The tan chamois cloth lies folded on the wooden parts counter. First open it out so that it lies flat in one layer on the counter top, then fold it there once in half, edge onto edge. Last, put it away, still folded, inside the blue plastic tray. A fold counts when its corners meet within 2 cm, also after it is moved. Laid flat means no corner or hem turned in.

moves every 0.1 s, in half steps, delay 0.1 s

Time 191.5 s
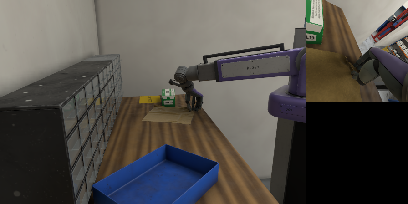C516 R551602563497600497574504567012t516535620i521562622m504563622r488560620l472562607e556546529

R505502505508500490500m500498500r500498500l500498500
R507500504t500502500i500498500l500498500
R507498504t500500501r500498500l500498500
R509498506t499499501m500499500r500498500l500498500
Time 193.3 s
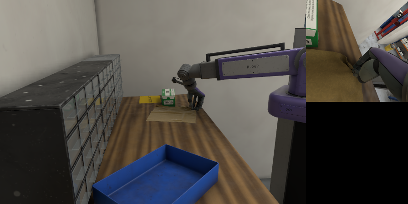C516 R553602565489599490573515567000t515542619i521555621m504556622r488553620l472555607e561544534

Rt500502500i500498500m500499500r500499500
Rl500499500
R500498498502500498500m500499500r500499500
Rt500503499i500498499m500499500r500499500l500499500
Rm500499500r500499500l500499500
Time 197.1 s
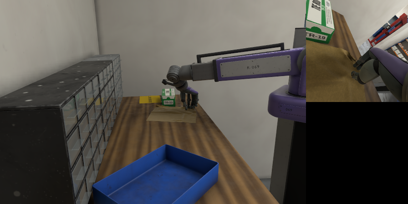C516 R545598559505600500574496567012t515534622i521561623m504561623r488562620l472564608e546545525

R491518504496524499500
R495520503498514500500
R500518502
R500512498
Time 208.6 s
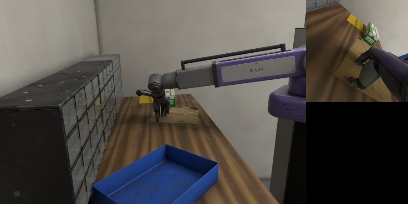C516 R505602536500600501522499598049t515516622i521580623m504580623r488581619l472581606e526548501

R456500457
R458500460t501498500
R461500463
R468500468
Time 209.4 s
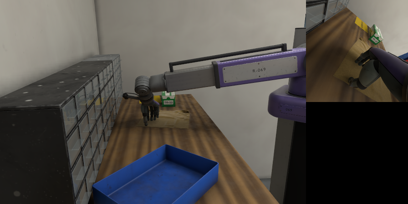C516 R491602522500600501522499598050t515515622i521580623m504580623r488580619l472581606e513549491

R500500498t501500500i500501500m500501500r500501500l500501500
Rm500501500
Rt501498500
hold
R502498500
R502492500
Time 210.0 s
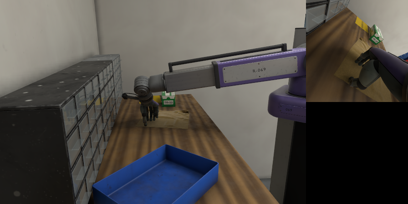C516 R490602522500600501522499598049t515516622i521580623m504580623r488580619l472582606e513549490

R504482499t501498501
R511468496t500499500
R513466497t500501500
R511478498
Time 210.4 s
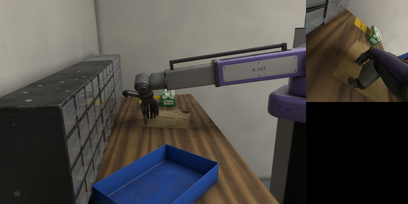C516 R491598522500600501522499598051t515514622i521580623m504580623r488580619l472582606e513546490

hold
hold
hold
R521480509500502498500t500503500i500496500m500497500r500497500l500497501
R541464519500506498500t500506500i500493500m500493500r500493500l500493501
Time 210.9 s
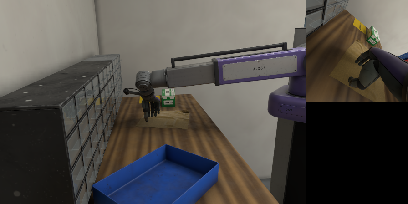C516 R492597522500600501522499598050t515515622i521580623m504580623r488580619l472582606e515544490

R564460535500514498500t500509500i500490500m500490500r500490500l500490501
R576472546498520498500t499509500i500489500m500489500r500489500l500489501
R582482553499524496500t499507500i500495500m500495500r500495500l500495500
R582488555499526496500t500502500i500496500m500496500r500496500l500496500
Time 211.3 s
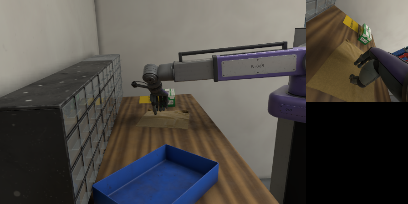C516 R505590529501600500531499595029t515524622i521569623m504569623r488569619l472570608e522539495

R582492555499526496500t500503500r500498500
R584494556499526496500t500501500i500498500m500499500
R585498552499526496500t501506498i500495499m500498499
R585500550501526496500t500502500i500499500m500499500
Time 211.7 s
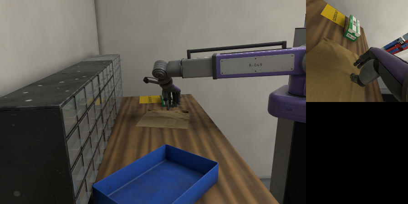C516 R519589538503600499545500589025t515527622i521566623m504567623r488567619l472568608e532537505

R583504549501526496500t500503499i500498500
R582506547499526496500t500505499i500498500m500499500
R573508541499522496500t500500501i500501500m499500500
R562510534501518496500i500502500m500501500
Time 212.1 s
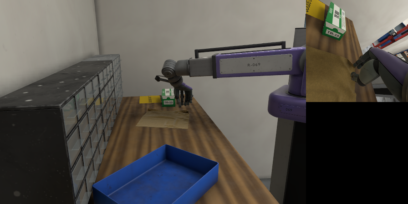C516 R537590549505600497562499579017t515532621i521563623m504566623r488567619l472568608e542538515

R543516526501512496500t500497501i500504500m500501500
R526522514
R509518504t500499500
hold
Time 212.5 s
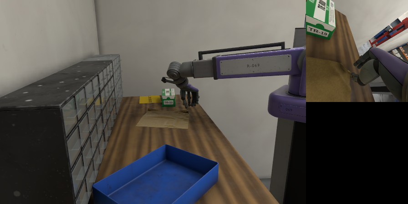C516 R545594553507600496567498574022t515529622i521566623m504566623r488567619l472568608e548540521

R500500500
hold
hold
R490502492505500497500
R479506483508500493500
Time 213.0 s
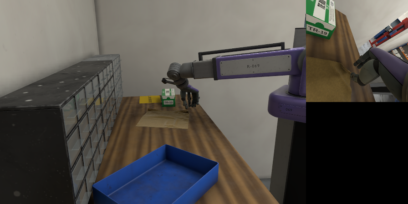C516 R545594554507600497567498574023t515529622i521567623m504566623r488567619l472568608e548541521

R474510480510500492500
R477510483508500493500
R486506489
R495500495
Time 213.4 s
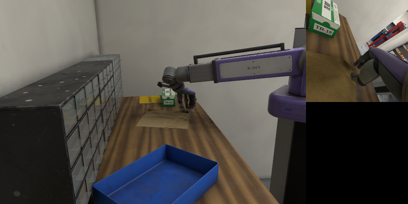C516 R540596550512599502567490574023t515529622i521567623m504566623r488567619l472568608e542545517

hold
hold
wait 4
R499502485503492503500
R496508470505484505500
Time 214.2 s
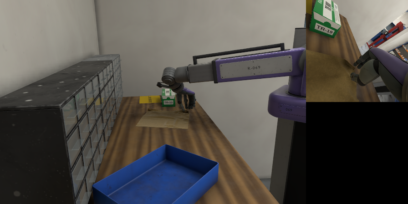C516 R540596550512599502567490574023t515529622i521567623m504566623r488567619l472568608e541545516

R497518467505484505500
R498526473503490505500
R497526485
R499522494
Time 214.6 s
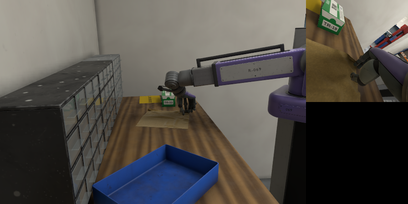C516 R539600545508599506560490579023t515529622i521567623m504566623r488567619l472568608e545548509

R500514500
hold
hold
R500500500
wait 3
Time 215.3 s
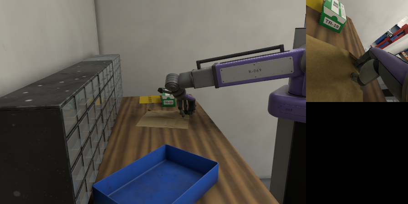C516 R539602545507600506560491580022t515529622i521567623m504566623r488567619l472568608e545550509

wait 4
Ri500499499
R502502500498500502500t500495500i500503499m500503500r500503500l501504500
Rt501491500i500507499m500507500r500507500l501506500
R502504500498500502500t501485500i500510500m500510500r500510500l501509499
R502502500498500502500t501481500i500511500m500511500r500511500l500509499
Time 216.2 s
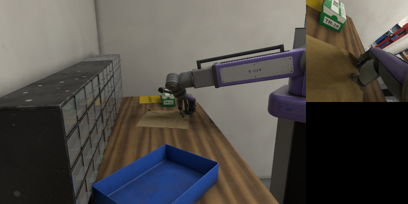C516 R539602545507600505560492580026t515528621i521569622m504569623r488569619l473571608e545549509

R503502503t500477500i500511500m500511500r500511500l499511498
R505502505498500502500t500475499i500511500m500511500r500511500l500510498
R505502505t500476498i500511500m500511500r500512500l500510497
R503502505t500478497i500510499m500511500r500511500l500508497
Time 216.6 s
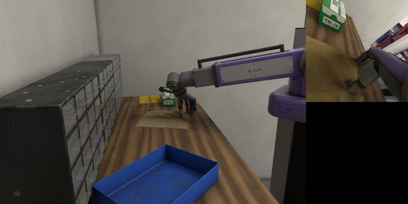C516 R540602546505600503560494580064t515505621i521584623m504584623r488584620l472585606e546549510

R503502505500500500500t500485498i500507499m500507500l500507497
R505500505t500493499
R505500503500500502500t500506502l500502499
R505498503t500513503
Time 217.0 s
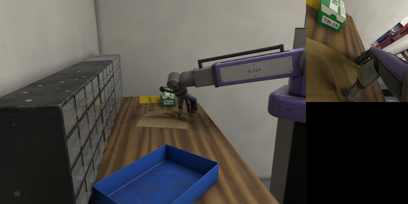C516 R540603546505600503560495580090t515487619i521592622m504593623r488593620l472593603e547549511

R505498505498500502500t500514503
R505500505t500512502
R505502505t500509501
R505502505
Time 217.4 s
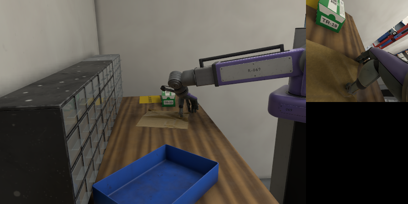C516 R541602547504600501560497580078t515499622i521593622m504593623r488594620l472593603e548548513

R505502505500500500500t500506500
R505502505
R505502505
R505502505
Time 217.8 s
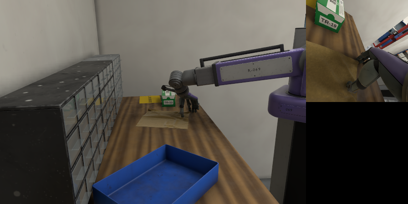C516 R542602548503600501560498580074t515504622i521593622m504593623r488594620l472593603e549548514

R505502505500500500500t500502501
R505502505t500501501
R505502505
R503502505
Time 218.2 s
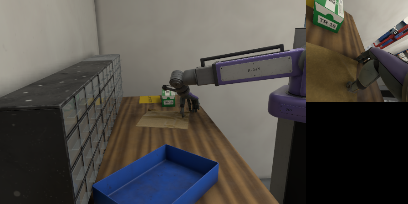C516 R543602550503600500560498580075t515503622i521593622m504593623r488594620l472593603e550548515

hold
R502502500
Rt501503500
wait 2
R500496500
R500490500
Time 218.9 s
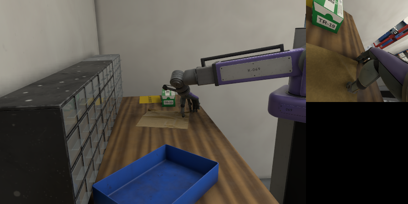C516 R543602550503600500560498580075t515502622i521593622m504593623r488594620l472593603e551548515

R502480502t501501500
R503474503t500498500
R504478501
hold
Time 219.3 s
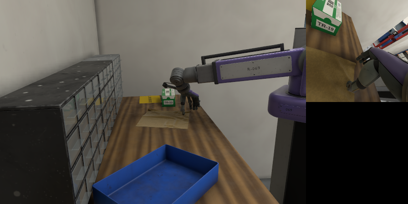C516 R544599551503600500560498580074t515504622i521593622m504593623r488594620l472593603e551546515

hold
R500500500
hold
R503498503498502502500t500504500i500489501m500496500r500497500l500502499
R506496510493504503500t500507500i500485501m500493500r500493500l500499501
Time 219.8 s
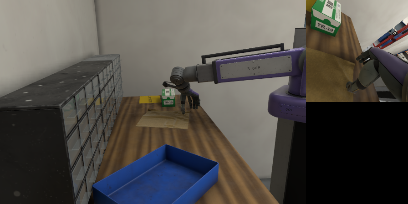C516 R544598551503600501560498580075t515502622i521593622m504593623r488594620l472593603e551545515

R511494515489508504500t500510500i500483501m500490500r500490500l500496502
R511494517489510506500t500510500i500487500m500489500r500489500l500495502
R511494517491510504500t500508500i500488500m500489500r500489500l500493502
R511496515493508503500t500506500i500495500m500488500r500489500l500492502
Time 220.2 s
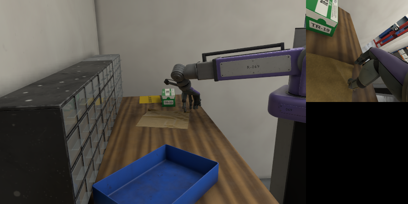C516 R545597553501600495564504577053t515511622i521575623m504583623r488584620l472590604e552543520

R510498512494504501500t500505500i500496500m500488500r500489500l500493502
R505498505498502502500t500506500i500498500m500495500r500495500
Rt500507500m500495500r500495500l500496501
Rt500507500r500496500l500493501
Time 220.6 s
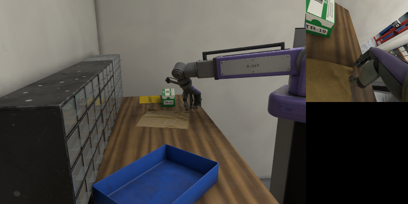C516 R547597555499600491566508574034t515520622i521568623m504570623r488572620l472582606e553542525

Rt500504500i500499500l500493501
Rt500505500l500492501
Rt500503499i500498500m500499500l500493501
Rt500507498i500496499m500497499
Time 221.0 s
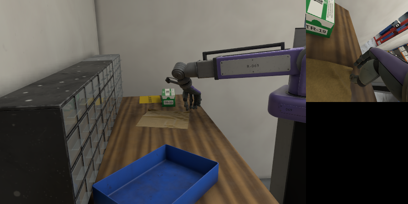C516 R547597555499600491566508574026t515526622i521567623m504567623r488568620l472573607e553542524

Rt500501500i499500500m500499500
Rt499500500i500501500m500501500
hold
Rm500501500
Ri500501500
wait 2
R498510500500500498500
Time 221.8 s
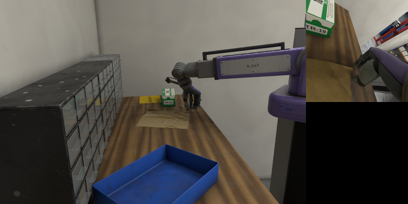C516 R547597555499600491566508574024t515528622i521567623m504567623r488568620l472570608e553542524

R496522501
R496526501
R496520501
R497512497
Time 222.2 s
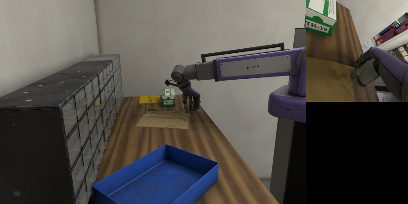C516 R546600556500600491567507574024t515528622i521567623m504567623r488568620l472570608e552544525

R495504495
R495500493502500498500
R495498493
R494498490505500495500
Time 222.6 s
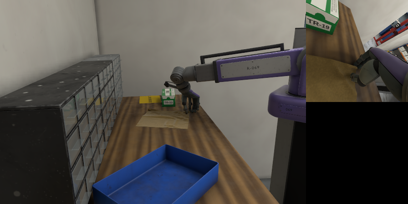C516 R545602555500600491566506574024t515528622i521567623m504567623r488568620l472570608e551546524

R494496490510500492500
R493494492512500490500
R495494493510500490500
R497496495
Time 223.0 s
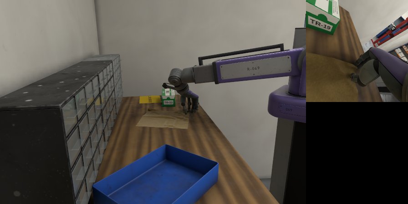C516 R544602554504600496567501575024t515528622i521567623m504567623r488568620l472570608e548547521

R498498498503500497500
hold
hold
R500500498
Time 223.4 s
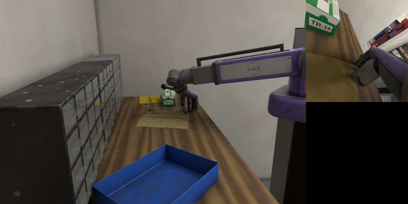C516 R544601554507600500567495574024t515528622i521567623m504567623r488568620l472570608e547548520

hold
hold
R500500498
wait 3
R504500501497500505500t500503500i500498500m500497500r500496500
R506500501493500511500t500504500i500496500m500495500r500494500l500498500
R506500501493500511500
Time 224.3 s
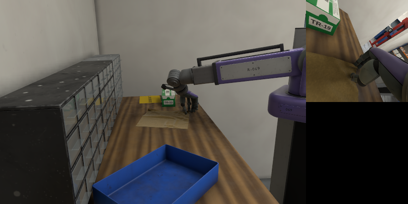C516 R544602554506600499567497574022t515529622i521566623m504566623r488566620l472570608e547548520

R504500501t500504500i500496499m500495500r500494500
R505500503497500503500t500503500i500496499m500495500r500494500l501499500
R505500503497500503500t500503500m500495500r500494500l501497500
R503498503495500503500t500503500i500499500m500495500r500494500l500494500
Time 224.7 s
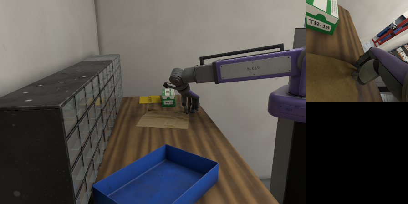C516 R545602554501600495567503574012t515533622i521561622m504560623r488558620l472568608e550547521

R502498502497500503500t500503500m500495500r500494500l500501500
R502498502497500503500t500504500m500495500r500494500l500499500
R504500501497500503500t500504500m500495500r500494500l500497500
Rt500504500m500495500l500491499
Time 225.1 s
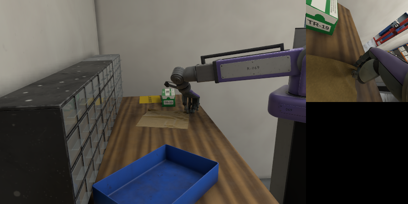C516 R545602555499600493567506574005t515537622i521561622m504554623r488551620l472565608e552546523

Rt500504500m500495500l500491499
Rt500504500i500499500m500496500l500493499
Rt500504500l500497500
Rt500504500
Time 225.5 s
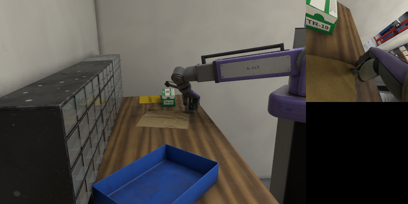C516 R546602555498600492567507574000t515541622i521561622m504549623r488548620l472555607e552546523

Rt500505500i500499500l500499500
Rt500505500l500496499
Rt500506499l500495499
Ri500496499
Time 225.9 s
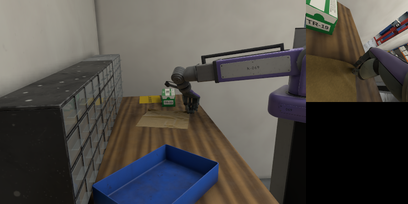C516 R546602555498600493567507574000t516543623i521560622m504549624r488548620l472554607e552546523

Ri500495499
Ri500496499
hold
Ri500495499
hold
hold
R500498500t499502499i500495499
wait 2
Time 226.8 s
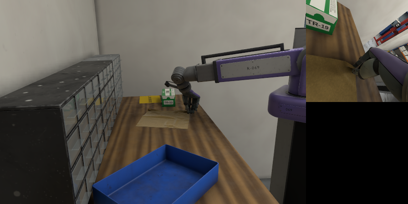C516 R546602555498600493567507574000t515544623i521557622m504549624r488548620l472550606e552546523

R500498498i500495498
hold
Rt500502499
Ri499504501
Ri499505502
R500490498
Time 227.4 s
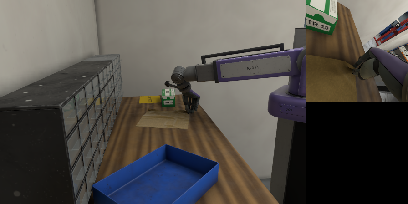C516 R546602555498600493567507574000t515542623i522555621m504549624r488548620l472550606e552546523

R499474496
R497456487i500498499
R495444476500498498500i500496499
R492440461501498494500
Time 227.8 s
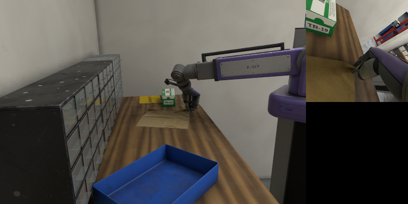C516 R545597554498600493567507574000t515543623i521559622m504549624r488548620l472550606e552542522

R489440448500496492500i500502500
R487446440500496490500
R486452433500494490500
R487464429500494490500i500502501
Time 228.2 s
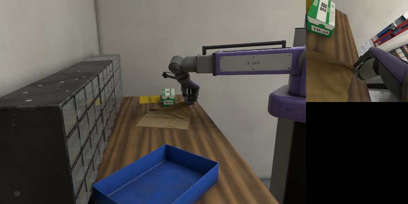C516 R544587547502600493565504576000t515543623i521558622m504549624r488548620l472550606e550534515

R486474423500494490500i500502501
R487490421500496490500
R485502421500496490500i500498499
R486518423500496492500i500496499m500502499r500504500l501503501
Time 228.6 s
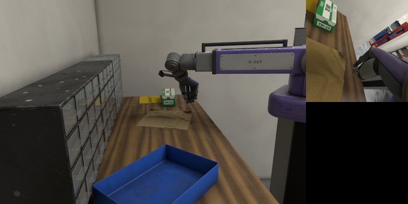C516 R541581531510599494562498578000t516543623i521561623m504549624r488548620l472550606e546530502

R488530426500494492500i500498499
R489540430500496492500i500501500
R490546434499496494500r500501500
R491550441499498496500i500502501l500501500
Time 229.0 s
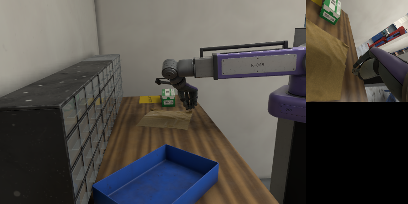C516 R539586517516599495560494580000t516544622i521559622m504551623r488552620l473553607e542536490

R492550451
R494546462
R497538475i500498500
R499524485i500496499
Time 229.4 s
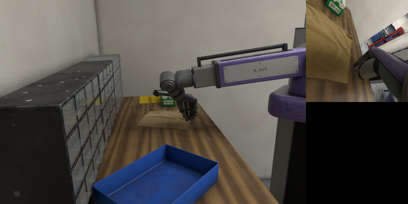C516 R537595508518598496559493581000t516544622i521561622m504551623r488552620l473553607e539544482

Ri500495499
hold
R500498500
Ri500496499
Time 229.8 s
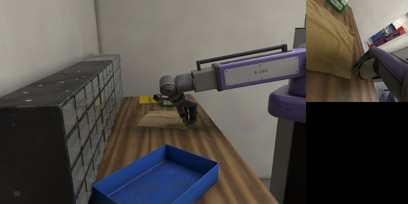C516 R537599505518598495559493581000t516544622i521557622m504551623r488552620l473553607e539547480

R502496502t499496499i500498499m500503500r500503500l500503501
R503480513500502502500t499493500i500502501m500507501r500507500l499507501
R506466528499502504500t500490499i500506501m500510500r500508500l499511501
R511460550500504508500t500489500i500510502m500510500r500509500l500511500
R513464569500504508500t500490500i500509501m500510500r500507499l500508500
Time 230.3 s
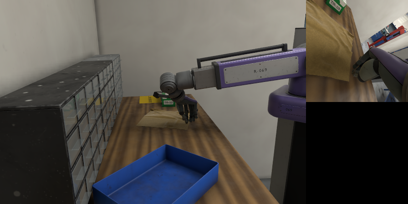C516 R537596507517598495560494580004t515538622i521558622m504557623r488557620l472560608e540544483

R515476587500506510500r500508500l501505500
R517486600500506510500m500504500l500504500
R520494605499508512500l500504500
R520500605499506512500r500501500
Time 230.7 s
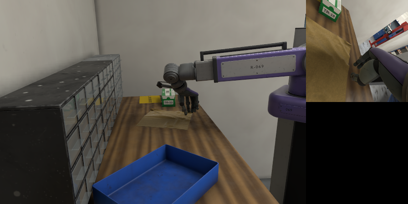C516 R539591520511599494562498578022t515529622i521566623m504566623r488565619l472568608e544538496

R518504602500506510500
R517506598502506511500
R515508587
R513512572501502504500
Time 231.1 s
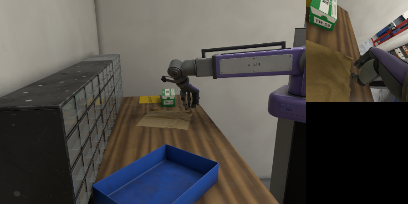C516 R543591543503600492566504575023t515528622i521566623m504567623r488567620l472571608e549537513

R508518549
R504520528
R503514513502500500500
hold
